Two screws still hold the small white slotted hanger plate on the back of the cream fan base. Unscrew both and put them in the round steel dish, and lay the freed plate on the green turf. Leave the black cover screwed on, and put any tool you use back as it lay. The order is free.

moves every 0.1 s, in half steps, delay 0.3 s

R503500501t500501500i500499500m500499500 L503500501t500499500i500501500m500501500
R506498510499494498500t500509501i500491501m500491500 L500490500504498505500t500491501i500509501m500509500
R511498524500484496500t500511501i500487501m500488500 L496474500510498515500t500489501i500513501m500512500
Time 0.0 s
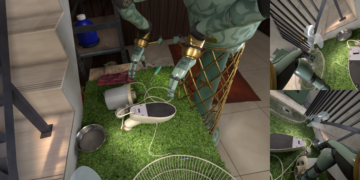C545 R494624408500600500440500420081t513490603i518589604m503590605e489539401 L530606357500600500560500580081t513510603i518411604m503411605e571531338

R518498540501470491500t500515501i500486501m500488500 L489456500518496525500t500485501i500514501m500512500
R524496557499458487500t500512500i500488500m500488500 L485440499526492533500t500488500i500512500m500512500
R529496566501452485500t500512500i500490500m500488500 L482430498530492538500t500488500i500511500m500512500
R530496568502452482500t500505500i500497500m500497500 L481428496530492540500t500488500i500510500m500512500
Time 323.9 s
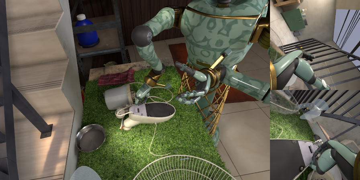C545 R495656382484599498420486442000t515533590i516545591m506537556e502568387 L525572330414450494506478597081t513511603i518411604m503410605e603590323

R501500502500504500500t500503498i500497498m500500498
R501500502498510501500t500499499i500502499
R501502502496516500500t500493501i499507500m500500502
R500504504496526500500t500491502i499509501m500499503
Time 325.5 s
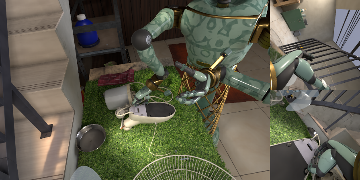C545 R493660383485599497406484468006t514526590i515553592m505537562e502572387 L525572330414450494506478597081t513511603i518411604m503410605e603590323

Rt500504500i500496500
Rt500505500i500495500
Rt500505500i500495500
Ri501495500
Rt500502500i501495500
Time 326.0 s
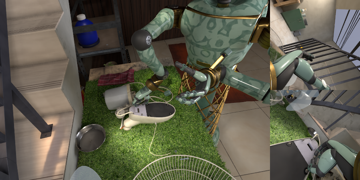C545 R493661383484599497406484468004t515528590i515551592m505537562e502573387 L525572330414450494506478597081t513511603i518411604m503410605e603590323

Rt500502500i500500499
Rt500499500i500498499
Rt500501498i500496497m500500499
Rt501502497i501495497m500500497
Rt501503498
Ri501495498m500500497
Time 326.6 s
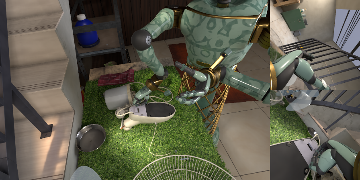C545 R493661383485599497406485468000t514531591i515548592m505537562e502573387 L525572330414450494506478597081t513511603i518411604m503410605e603590323

Rm500500497
hold
Rt500503499m500500497
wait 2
Rm500500498
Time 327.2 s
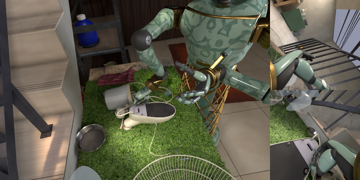C545 R493661383485599497406485468000t514531590i516545591m505537556e502573387 L525572330414450494506478597081t513511603i518411604m503410605e603590323

hold
hold
Rm500501498
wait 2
R501498502501496502500
R501498502503484501500
R503500501504474500500
R501500502504470500500
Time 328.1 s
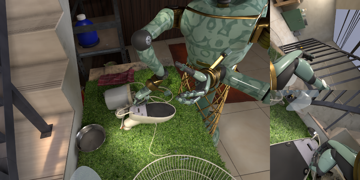C545 R493661383484599497407484468000t514531590i516545591m505538553e502573387 L525572330414450494506478597081t513511603i518411604m503410605e603590323

R501498502504470500500
R501498502505470502500t500502499i500498499m500500501
R501498502503470503500t500501499i500499499m500500502
R501500502503470501500m500499503
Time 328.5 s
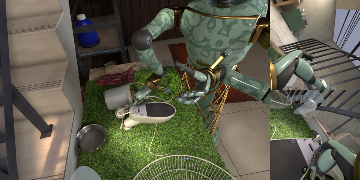C545 R493661383485599498415485450000t515531590i516545591m505538553e502572387 L525572330414450494506478597081t513511603i518411604m503410605e603590323

R501500502504470500500m500499503
R501500502506470500500
R501500502504472500500
R501500502504472500500
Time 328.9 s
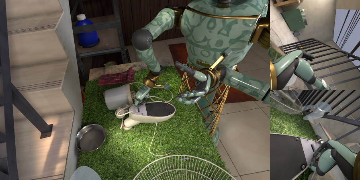C545 R493660383484599497429486431000t515531590i516546591m505537555e502572387 L525572330414450494506478597081t513511603i518411604m503410605e603590323

R501500502504470500500
R501500502504470500500
R501500502505470502500
R501500502505470502500
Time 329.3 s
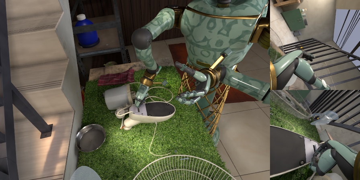C545 R493660383484599498446489416000t515531590i516546591m505537556e502571387 L525572330414450494506478597081t513511603i518411604m503410605e603590323

R501500502504472500500
R501500502504472500500
R501500502503476501500
Rt500501500m500500501
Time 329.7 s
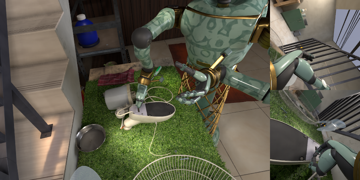C545 R493660383484599498467492406000t515531589i516546591m505537556e502570387 L525572330414450494506478597081t513511603i518411604m503410605e603590323

R501500502500498500500
hold
Ri500498499
R500500500502488499500
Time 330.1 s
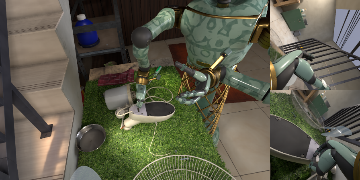C545 R493661383484599497480494402000t515531589i516546591m505537557e502570387 L525572330414450494506478597081t513511603i518411604m503410605e603590323

R500500500504466500500
R501500502507450502500
R501500502509444501500
R501500502510442503500
R501500502510440503500t499502500
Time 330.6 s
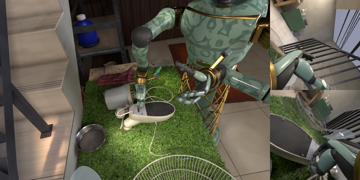C545 R493660383484599497497496400000t515531590i516545591m505537557e502569387 L525572330414450494506478597081t513511603i518411604m503410605e603590323

R503498501509438501500i500498499m500500499
R503500501511438500500t500503499i501497499m500501498
R501500502511434502500m500500498
R500500500511430502500m500500498
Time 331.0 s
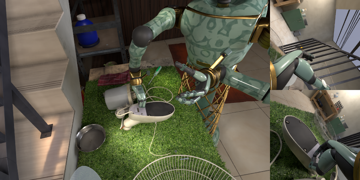C545 R493660383484599497542504409000t515532590i516544591m505537557e504569386 L525572330414450494506478597081t513511603i518411604m503410605e603590323

R503500501511430502500t500503499i500498499m500501498
R503500503511428502500m500501498
R503500501511426502500
R503500501511426502500t500503499i500498500
